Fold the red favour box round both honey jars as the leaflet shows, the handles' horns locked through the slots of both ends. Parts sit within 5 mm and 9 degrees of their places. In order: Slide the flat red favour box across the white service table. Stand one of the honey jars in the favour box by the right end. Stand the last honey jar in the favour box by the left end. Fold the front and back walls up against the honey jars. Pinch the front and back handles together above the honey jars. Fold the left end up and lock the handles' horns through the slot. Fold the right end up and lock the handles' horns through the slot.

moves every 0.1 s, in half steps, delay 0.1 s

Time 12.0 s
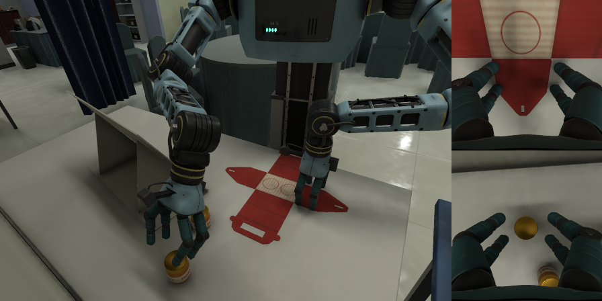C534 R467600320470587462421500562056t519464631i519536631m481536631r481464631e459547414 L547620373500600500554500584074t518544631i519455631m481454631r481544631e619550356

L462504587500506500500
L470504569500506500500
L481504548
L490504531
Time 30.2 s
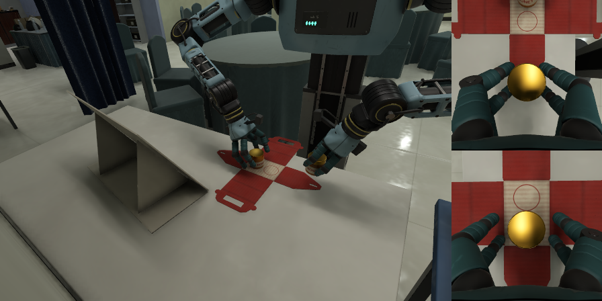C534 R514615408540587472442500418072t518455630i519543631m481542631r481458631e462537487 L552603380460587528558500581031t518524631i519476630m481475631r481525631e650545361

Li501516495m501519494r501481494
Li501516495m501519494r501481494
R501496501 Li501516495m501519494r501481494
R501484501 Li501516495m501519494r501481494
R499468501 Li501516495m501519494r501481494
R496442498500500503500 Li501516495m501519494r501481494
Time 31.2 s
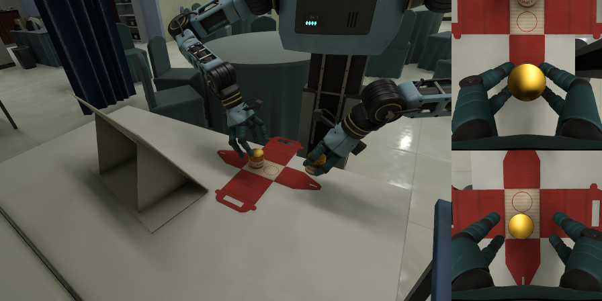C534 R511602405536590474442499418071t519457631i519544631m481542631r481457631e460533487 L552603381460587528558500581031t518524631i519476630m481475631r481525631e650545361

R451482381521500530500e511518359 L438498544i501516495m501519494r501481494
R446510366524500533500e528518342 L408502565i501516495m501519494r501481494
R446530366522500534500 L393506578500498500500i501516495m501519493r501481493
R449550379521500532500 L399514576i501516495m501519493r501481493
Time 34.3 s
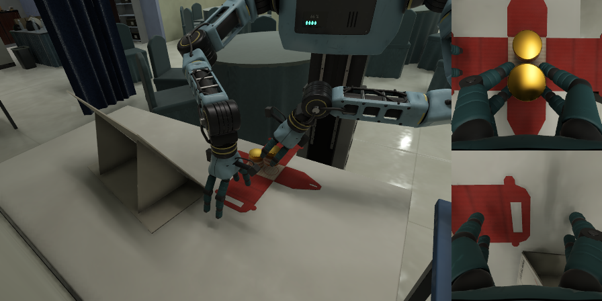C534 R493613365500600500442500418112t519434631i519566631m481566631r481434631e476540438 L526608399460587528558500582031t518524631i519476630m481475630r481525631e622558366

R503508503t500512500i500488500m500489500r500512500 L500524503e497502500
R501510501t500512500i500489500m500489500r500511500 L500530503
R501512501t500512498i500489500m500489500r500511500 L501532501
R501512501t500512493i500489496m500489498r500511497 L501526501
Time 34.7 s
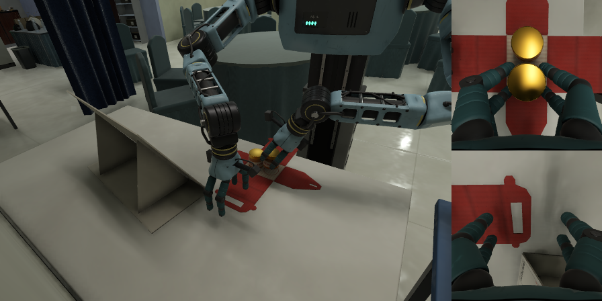C534 R493614366500600500442500418088t519448631i519553631m481554631r481447631e476540438 L526612399460588528558500582031t518524631i519476630m481475630r481525631e622559366

R501510501t500515485i500489490m500489492r500511491 L501518501
R501506501t500515484i500485484m500487486r500514485
R501504501t500512487i500485484m500485483r500515484 L501504501
Rt500509491i500488487m500488486r500512487
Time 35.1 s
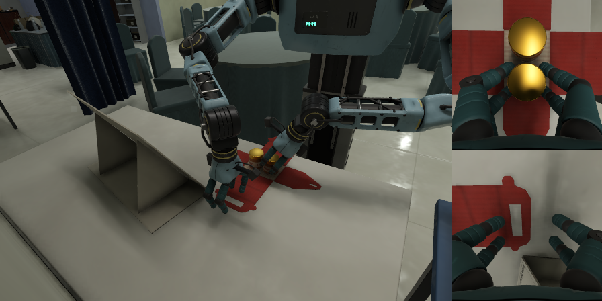C534 R493617365500600500442500418049t519470615i519535620m481537622r481464621e477541438 L526616399460587528558500582031t518524631i519476630m481475630r481525631e622560367

Rt500508496i500491492m500491490r500509491
Rt500502498i500492495m500492494r500508494
Rt500504500i500498498m500492497r500507497
Rt500502500i500498499m500497499r500502499
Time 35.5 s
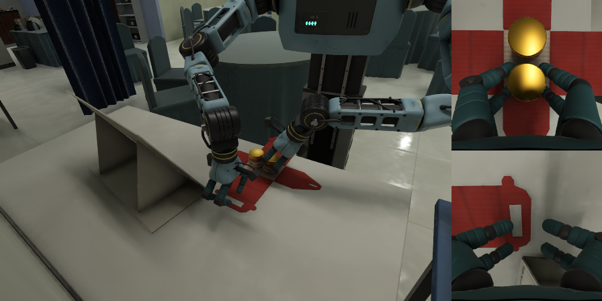C534 R493617365500600500442500418031t519477610i519525610m481526611r481475611e477541438 L526616399460587528558500582031t518524631i519476630m481475630r481525631e622560367

Rt500501499i500499499m500499499r500501499 Lt500492498i501512497m501515496r501485496
R501504501t500502498i500494498m500496498r500504498 Lt500497499i500504499m500505499r500495499
R503510503t500501500i500497500m500498500r500502500 Lt500501500i500499500m500499500r500501500
R503520503t500502500i500497499m500497499r500503499 L501496501t500503500i500497500m500497500r500503500
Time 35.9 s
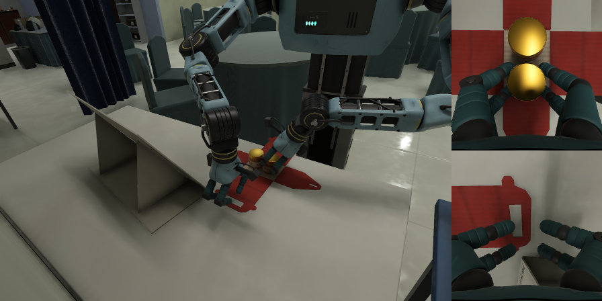C534 R493617365500600500442500418026t519479609i519522609m481521609r481479609e477541438 L526616399460588528558500582032t518524631i519476631m481475631r481525631e622560367

R503526503t500500501i500500501m500500501r500500501 L501492501t500504500i500497500m500497500r500504500
R501530501 L503478500501502501500
R501528501 L506464498504502504500t500502500r500501500
R501524501 L519456488509500513500i500498500m500499500r500501500
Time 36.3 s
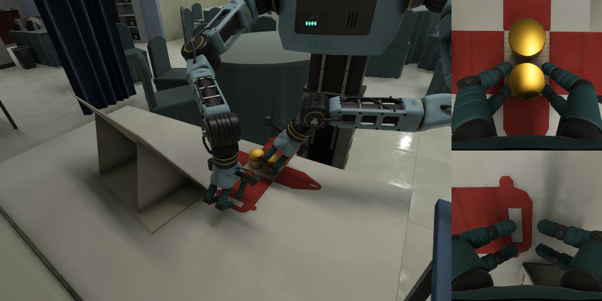C534 R493621366500600500442500418023t519480609i519520609m481520609r481480609e478543438 L526614399460587528558500582039t518528631i519472631m481472631r481529631e622559367

R501522501 L537462478516500521500t500501500
R501516501 L556488464525500534500m500499500
R501512501 L568516456530502540500
R501508501500500500500 L562540456527500540500t500501500
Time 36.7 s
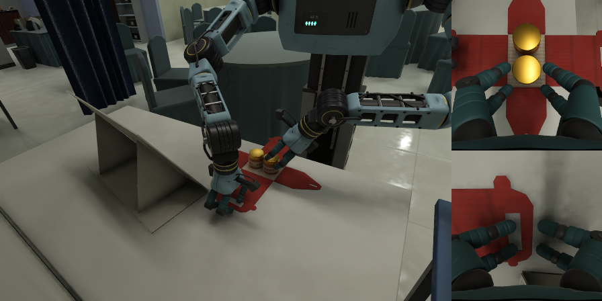C534 R493625366500600500442500418023t519480609i519520609m481520609r481480609e480545437 L531608396451580535558500581042t518529631i519471631m481471631r481529631e633557365

L548550463521498532500
Rt500499500 L527546476513498521500
L513534488506498510500
L504518496
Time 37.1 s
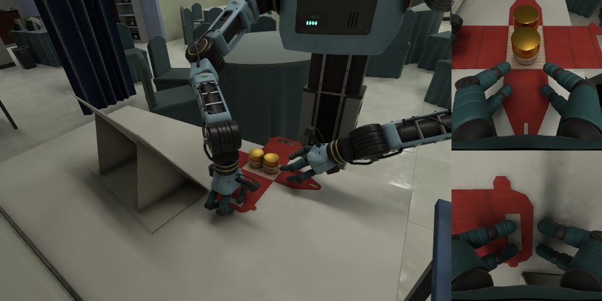C534 R493626366500600500442500418023t519480609i519520609m481520609r481480609e480545437 L539615390437563546559500581043t518530631i519471631m481471631r481529631e646556369

Rt500499501r500499501 L500508500
Ri500501501m500501501
Lm500499501r500501501
R501506501
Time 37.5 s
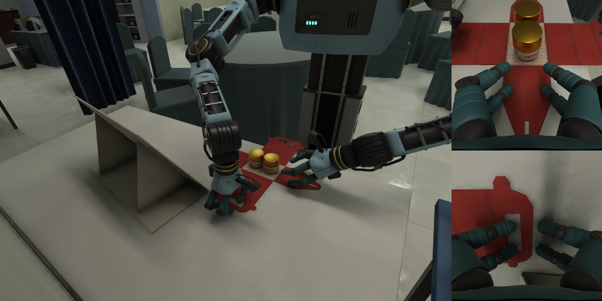C534 R493626366500600500442500418023t519480609i519520609m481520609r481480609e481545437 L540616389435561546558500581043t518530631i519471631m481471631r481530631e646556369

Lm500498501
Rm500502501
Rt500504501i500496501m500496501r500504501
hold
Rt500505500i500495500m500495500r500504500 Lm500497501
Rt500505500i500495500m500495500r500505500
Rt500505500i500495500m500495500
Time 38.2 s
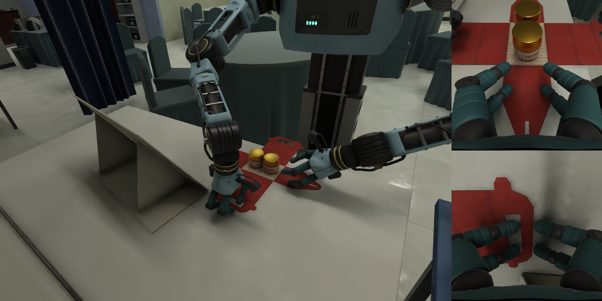C534 R493626366500600500442500418015t519484609i519516609m481516609r481484609e481545437 L540616389435561546558500581043t518530631i519471631m481471631r481530631e646556369

Rt500504501i500496501m500496501r500504501 Lm500496501
Rt500504501i500496501m500496501r500504501
Rt500504501i500496501m500496501r500504501
Rt500500501i500501500m500501500r500504500
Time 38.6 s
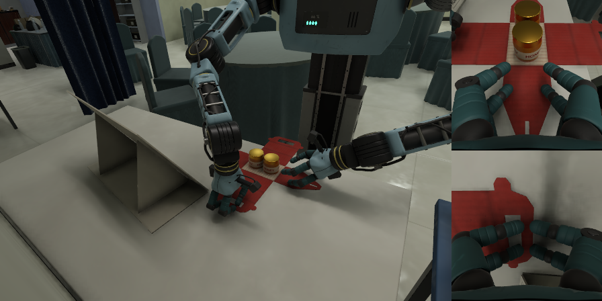C534 R493626366500600500442500418005t519490609i519511609m481511609r481489608e481545437 L540616389435561546558500581043t518530631i519471631m481471631r481530631e646556369

Ri500499500m500499500r500501500 Lm500495501
Rt500502498i500497498m500497498r500502498 Lm500495500
Rt500503498i500494497m500494497r500504497
Rt500504497i500493496m500493496r500506496
R500502503499500501500
R498496504496500504500
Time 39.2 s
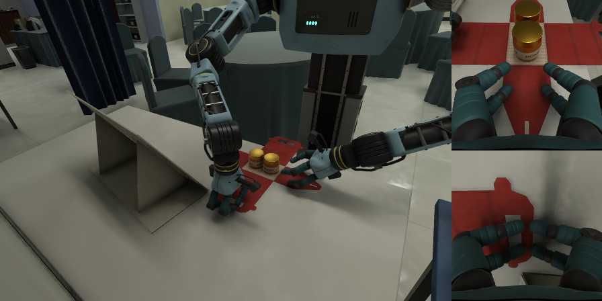C534 R493626366500600499442499418005t519490609i519511609m481511609r481490609e481545437 L540616389436561546558500581043t518530631i519471631m481470631r481530631e646556369

R498484504488500508500e477488513 Lm500495501
R500470506482500513500e466484525 Lr500501501
R502454509472500520500 Lr500501501
R505444512463500527500
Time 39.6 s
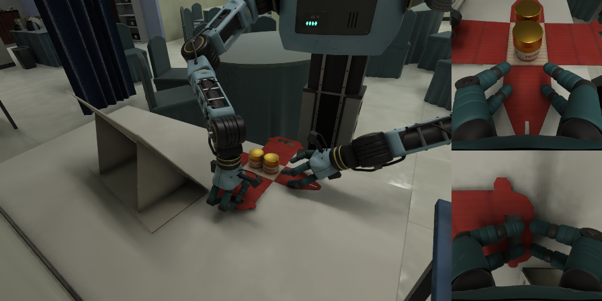C534 R493623366494600492443490419005t519490609i519511609m481511609r481490609e477543439 L540616389436561546558500581043t518530631i519471631m481470631r481530631e646556369

R509436516456500531500
R513432521450500534500
R518432527447500536500
R521434530447500536500
